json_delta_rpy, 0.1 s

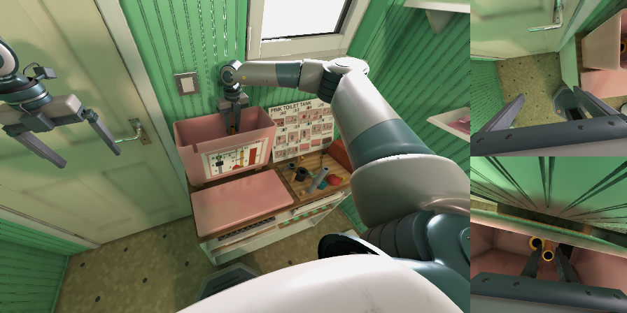R 692 -218 993, 0 0 -100, 8 -100 0, 34. L 554 263 1135, 0 0 -100, 0 -100 0, 128. Base. Head -20 48. Camera 131 -26 1469, 63 -23 -75, -34 -94 0

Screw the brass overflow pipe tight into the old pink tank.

{"right": {"rotation": {"roll": 0.0, "pitch": 0.0, "yaw": 6.2}}}
